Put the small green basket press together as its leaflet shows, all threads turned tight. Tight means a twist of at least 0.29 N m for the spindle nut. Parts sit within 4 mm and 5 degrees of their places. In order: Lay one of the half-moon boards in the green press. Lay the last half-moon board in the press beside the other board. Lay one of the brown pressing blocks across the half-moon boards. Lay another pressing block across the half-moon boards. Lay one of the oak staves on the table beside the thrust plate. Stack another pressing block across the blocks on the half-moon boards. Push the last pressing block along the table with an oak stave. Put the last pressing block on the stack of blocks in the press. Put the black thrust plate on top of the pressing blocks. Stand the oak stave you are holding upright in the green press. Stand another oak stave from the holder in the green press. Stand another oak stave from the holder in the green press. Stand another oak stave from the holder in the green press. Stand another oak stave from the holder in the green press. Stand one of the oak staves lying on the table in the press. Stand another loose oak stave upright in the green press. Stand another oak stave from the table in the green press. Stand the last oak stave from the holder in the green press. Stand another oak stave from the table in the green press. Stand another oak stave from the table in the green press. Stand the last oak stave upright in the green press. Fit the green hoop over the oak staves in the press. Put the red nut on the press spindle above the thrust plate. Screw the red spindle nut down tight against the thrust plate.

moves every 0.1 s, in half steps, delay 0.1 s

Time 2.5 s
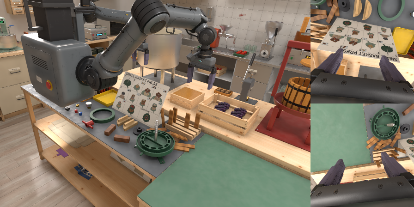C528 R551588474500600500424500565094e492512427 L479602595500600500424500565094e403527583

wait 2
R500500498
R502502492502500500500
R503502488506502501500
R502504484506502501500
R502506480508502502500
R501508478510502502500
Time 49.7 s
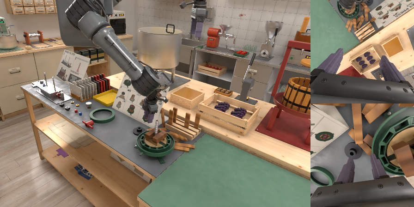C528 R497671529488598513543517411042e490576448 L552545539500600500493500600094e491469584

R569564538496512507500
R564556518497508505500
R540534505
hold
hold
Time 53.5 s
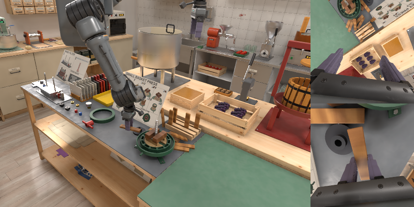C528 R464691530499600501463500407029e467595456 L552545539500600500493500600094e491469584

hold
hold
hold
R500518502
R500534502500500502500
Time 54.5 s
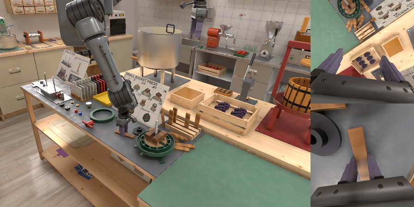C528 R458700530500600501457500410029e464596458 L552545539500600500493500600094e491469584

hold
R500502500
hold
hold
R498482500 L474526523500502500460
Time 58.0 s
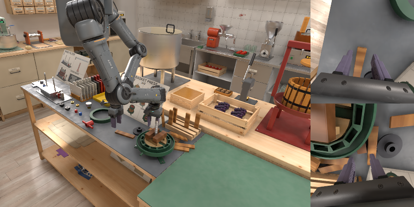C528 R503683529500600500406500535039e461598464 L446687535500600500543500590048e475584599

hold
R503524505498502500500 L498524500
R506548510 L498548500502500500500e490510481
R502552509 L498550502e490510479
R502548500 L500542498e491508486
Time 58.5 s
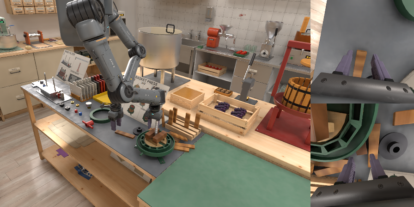C528 R504691531500600499407500536039e464597467 L445695535500600501543499590048e473586596

R499540496 L500534502e492506490
R497526493 L500524500
R499512496 L500512500
R500504498 L500504500
hold
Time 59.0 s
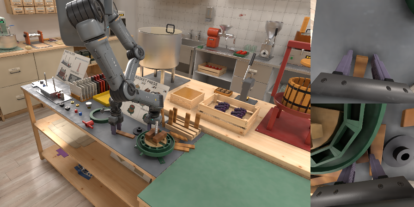C528 R504697530500600500407500536039e465596468 L445701535500600501543500590048e472588594

R498500500500502500461 L502500500500500500460
L500500500500500500460
R500500500 L500500500500500500460
hold
L502500500500500500460
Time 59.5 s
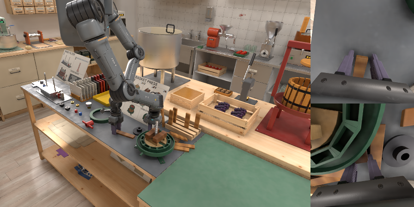C528 R504697530500600500407500537029e465596468 L445701535500600500543500590036e472588594

L500500500500500500470
L500500500
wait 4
R510500512500506500500
R519500523500514500500
R524498530500516500500
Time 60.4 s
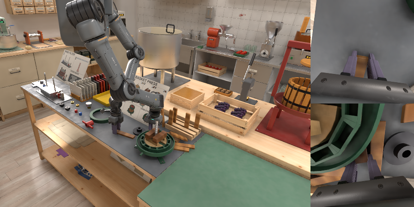C528 R506697533500600500409500542029e466596471 L445701535500600501543500590029e472588594

R521498525500514500510
R513500513500508498508
hold
hold
hold
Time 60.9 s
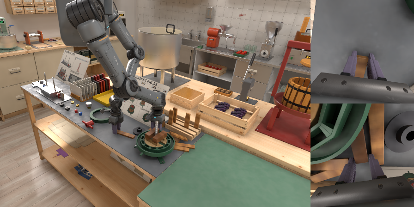C528 R509697536500600500412500547038e467595476 L445701535500600501543500590029e472588594

hold
hold
R495500493
R491500486
R489500483
R493500486
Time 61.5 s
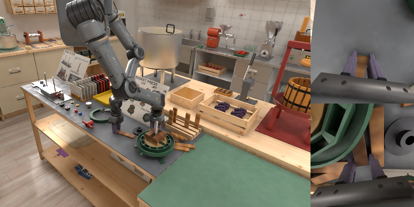C528 R508697534500600500412500547037e466595473 L445701535500600501543500590029e472588594

hold
R498500498
R500500500500500500463
hold
R500500500
hold
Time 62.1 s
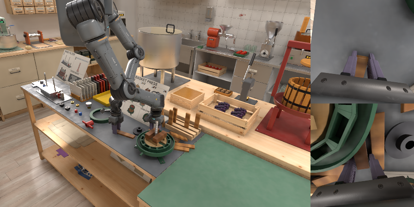C528 R507697532501600500412501547037e465596471 L445701535500600501543500590029e472588594

hold
hold
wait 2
R510498512500506500500
R521496525500514500500
R527496535500516500500
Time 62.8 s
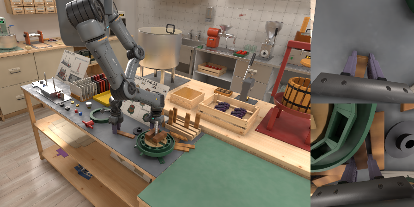C528 R508697534500600500414500550029e466595475 L445701535500600501543500590029e472588594

R527496535500516500500
R524498530500514500500
R519496523500512500500
R511482513
R503468503
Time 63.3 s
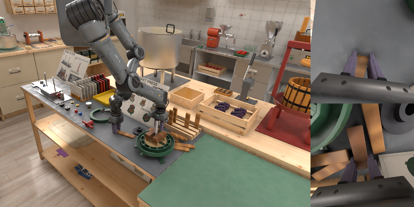C528 R514696542500600500421500561029e470592484 L445701535500600501543500590029e472588594

R502452500
R502438500
R503428503
R503426497500496502500
R500424480500474502500
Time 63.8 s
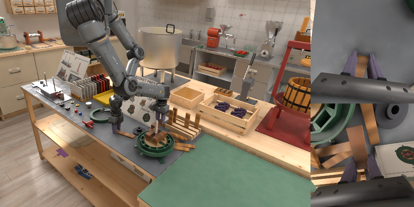C528 R515680543500600500421500561029e465595478 L445701535500600500543500590029e472588594

R496430464498454500500e486508489
R496460470498466500500
R500488490
hold
hold
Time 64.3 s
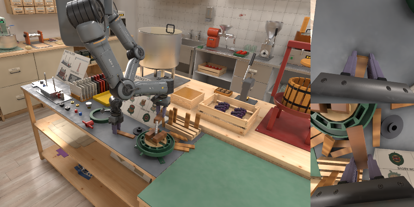C528 R515668537501600500409500541029e463597476 L445701535500600500543500590029e472588594

hold
Re521490497
Re541482489
Re548476486
R500500500e548474486
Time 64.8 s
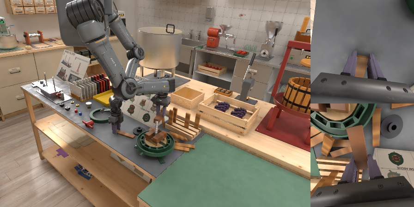C528 R515668537501600500409501541029e468595475 L445701535500600501543500590029e472588594

Re550472487
Re550470487
Re548468488
Re545464490
Re545462492
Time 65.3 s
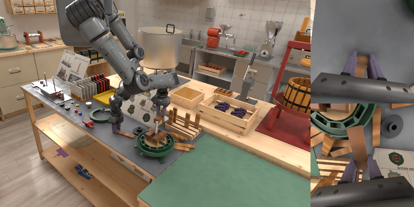C528 R515668537501600500409501541029e481587471 L445701535500600501543500590029e472588594

R500500500e544460494
Re544460497
Re543456501
Re540454503
Re538454506
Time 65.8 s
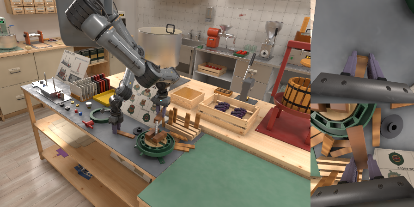C528 R515668537501600500409501541029e493576470 L445701535500600501543500590029e472588594

Re535452510
R498500500e530456513
Re515476507
hold
hold
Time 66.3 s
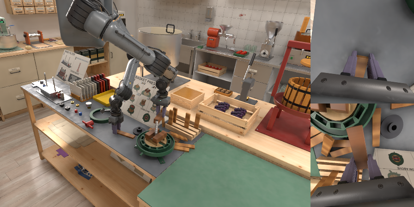C528 R515668537501600500409501541029e501565473 L445701535500600501543500590029e472588594

hold
R495478478500478500500
R489460459500454500500
R491468451500438502500
R488484454500430502500
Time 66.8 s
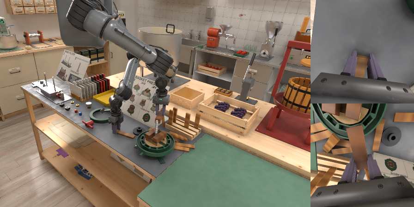C528 R513662530500600500401500512029e504560464 L445701535500600500543500590029e472588594

R485492456500426502500e514468464
R485498456500424500500e513468468
R488502454500424500500e509472467
R487504448500426502500e506474464
R484500443500434500500e503472458
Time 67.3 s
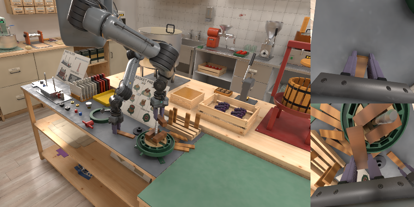C528 R510662518500600500414500449029e507553457 L445701535500600500543500590029e472588594

R484498443500446500500
R490498463500470500500
R497500487500490500500
R500500500
hold
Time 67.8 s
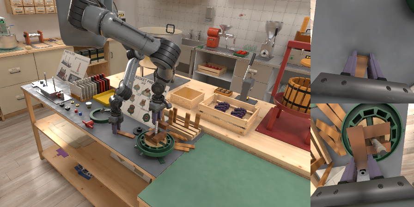C528 R507662509500600500436500423029e507548448 L445701535500600501543500590029e472587594

R500502500
R495510493
R490518488
R490520488502500502500
R492520492
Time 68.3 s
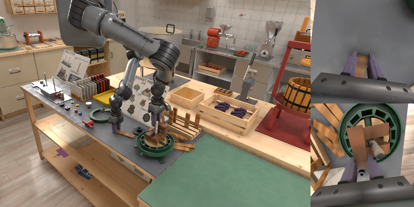C528 R506664507500600500436500423029e507550447 L445701535500600500543500590029e472587594

R497518495
R500518498500500498513
hold
hold
hold
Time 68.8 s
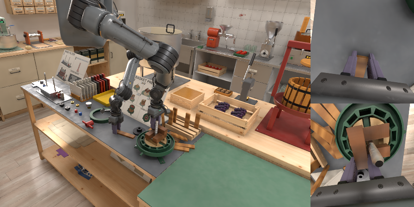C528 R506668506500600501436500423030e505552447 L445701535500600500543500590029e472587594

hold
hold
R500500500
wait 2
R500480500 L500488500
R498460502500502500518 L500478500
R488454508502506498500 L505472497
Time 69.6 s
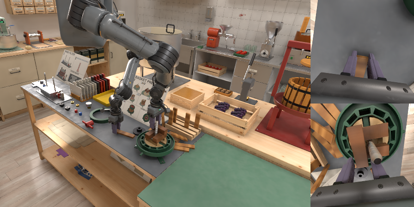C528 R505664506500600501435501424042e506550445 L445698535500600500543500590029e472587595

R473462510504510499500 L510472494
R454474506509520496500e491496467 L517484489
R444488496516532493500e476508443 L525500487
R443506473524544493500e449520407 L529508480500502500500
R451520454530554492500e421522376 L531510480
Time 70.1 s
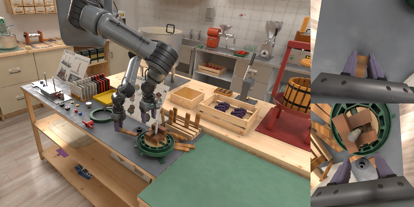C528 R495658507505599511422511439060e504549437 L450695533500600501543500590029e474586595

R460530440534558495500e402516371 L520506486
R471536436537556498500e393510384 L507502497
R477544427541558499500e387508401
R481550418545560502500e388510422 L500500500
R483556410546558504500e394516442
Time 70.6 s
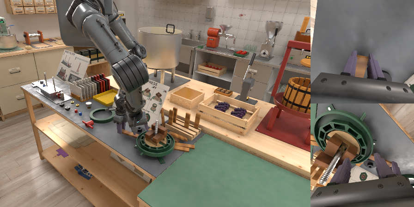C528 R485668489520591537403523496060e478554406 L454696531500600501544500590029e475585592

R482562406546552506500e413522466
R482568408541544507500
R483570412537536508500
R480568426531528509500
R481560440523520507500
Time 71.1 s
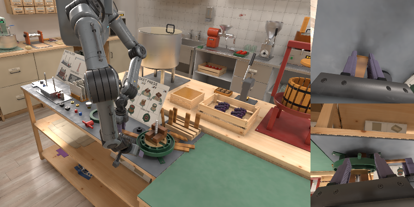C528 R481686464533574558410506544060e457561399 L454696531500600501544500590029e474585592

R489536469512510503500
R496512491
hold
hold
L519500498
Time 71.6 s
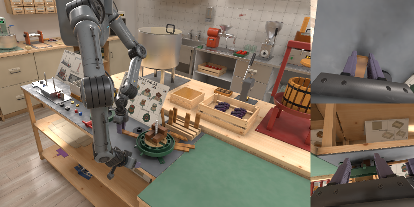C528 R479692458536571561414500550060e453568402 L453696531500600501544500590029e474585592

L540500497500498500500e513490495
R502500498 L557500494500494500500e518486492
L568500491500494500500
L569498485500494500500
L563498477500492500500
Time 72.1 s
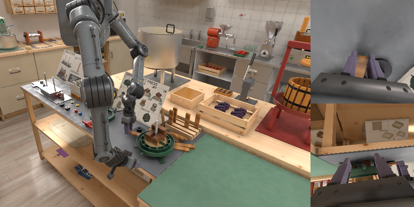C528 R479693458536571561414500550060e453568402 L467697529500600501541500591029e478583590

L552500471500492500500
L544500469500494500500
L536500475e507492471
L530500486500502500500e507490477
L529500498500514498500e511488488
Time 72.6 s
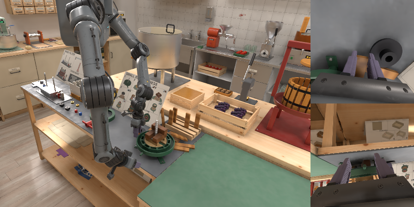C528 R479693458536571561414500550060e453568402 L480697522499600501536500593029e479581583

L529500508498526500500e515486497
L528500514500530500500e516484500
L528498514500530500500e515484497
L526500510500530500500e513484495
L526500510500530500500
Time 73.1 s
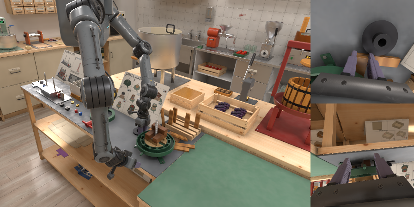C528 R479692458536571561414500550060e453568402 L488696525499600500558500581029e483577581

L525500508500528500500
L521498505500524500500
L516500502500520500500
L511500498500518500500
L501500494500516498500e496504499
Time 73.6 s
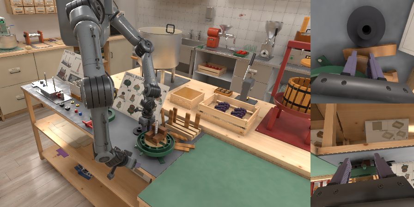C528 R479693458536571561414500550060e453568402 L494697526499600501576500565029e485574579

L492500490500514500500
L488500491500514500500
L490500492500514500500
L490500492500514500500
L488500491500514500500e494506499
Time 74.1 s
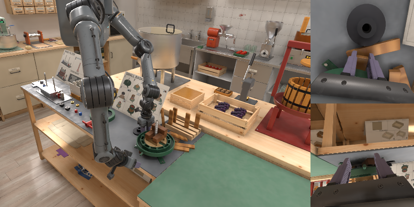C528 R479693458536571561414500550060e453568402 L492697524500600501584500554029e485575577

L487500493500514500500e493508505
L486500497500514500500e495506503
L489498495500512500500e498502502
L489500495500510500500
L490500498500510500500
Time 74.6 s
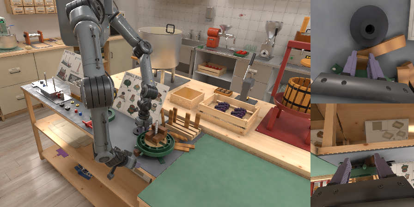C528 R479693458536571561414500550060e453568402 L488696523500600501590500543029e483576577

L492500498500508500500
hold
hold
hold
L496500501500484500500
L489500502500468500500
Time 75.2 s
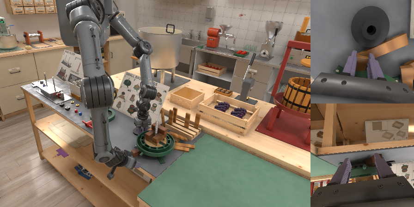C528 R479693458536571561414500550060e453568402 L487696522500600501592500539029e483576576

L479500503500464500500
R499500504500502502488 L470500506498464500500
R498494520494508507500 L459500511498464500500
R498488538489512514500 L447500517500466500500e487516532
R498488545483518521500 L439500527500468500500
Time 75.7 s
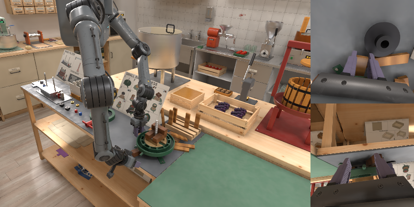C528 R478692460536573559415499553060e453567401 L480696524500600500575500567029e480581583

R497488540478524524500e523486499 L435500535500470500500
R494490538476526523500 L432502536500474500500
R495490534476526523500 L436500529500480500500
R494488536476528523500 L445494525500486500500
R495486540475528521500 L458486521500490500500e492504527
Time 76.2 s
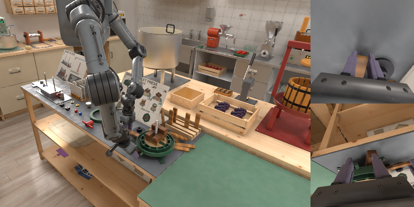C528 R477689471529589535429495571048e458565401 L462696532500600500554500584029e474586595

R497486542478522516500 L470470514e501496523
R497486540485516511500 L484458509e506492520
R499492522492510506500 L493470503
R501496506
hold
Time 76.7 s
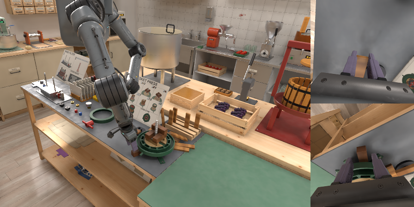C528 R476685481522597515445500583048e463569407 L455689535500600500550500586029e474585601

hold
R505534505498498500500 L500500502
R511566507498498498479
R510564510
R509546506500500500500e508524530
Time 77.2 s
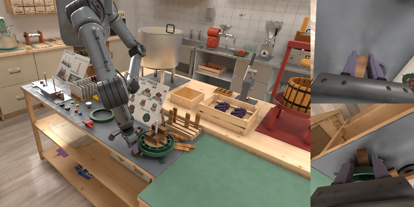C528 R477692482522597514444501583048e464573411 L455689535500600501551500586029e474585601

R508524502
hold
hold
R498498500500500500490
R500498500500500500490
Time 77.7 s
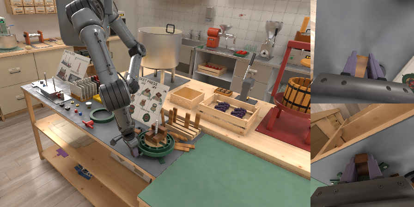C528 R478699482522597514444501583029e464577416 L455689535500600500551500586029e474585601

R500500500500500500490
hold
hold
R486494491
R470490479
R445492463
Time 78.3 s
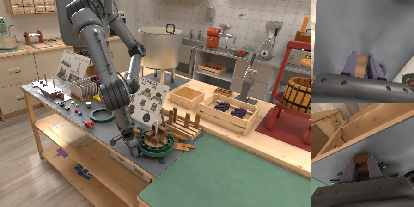C528 R476698481522597514444501583029e463576413 L455689535500600500551500586029e474585601

R428492453
R439482462e478480469
R466466478500498498500
R492438492498486502500
R508412500495470503500
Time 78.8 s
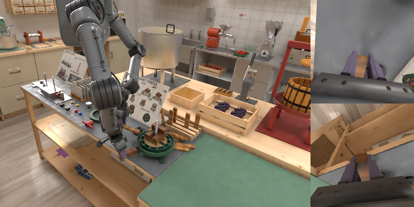C528 R462692472521597514442501581029e458568404 L455689535500600500551500586029e474585602

R527410506493454503500
R541424511491440504500e538446484
R550444515490426506500e553460502
R556462515492418506500e559472513
R559476513496416507500e562478524
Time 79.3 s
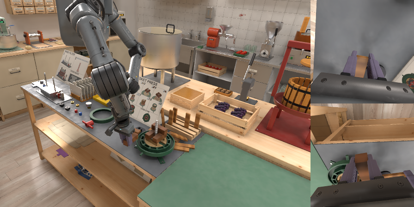C528 R471672474511598516411503546029e465557400 L455689535500600500551500586029e474585601

R561484514499416506500e564482533
R564488516501414504500
R566492517503416505500
R574492517505422505500
R580488518509428504500
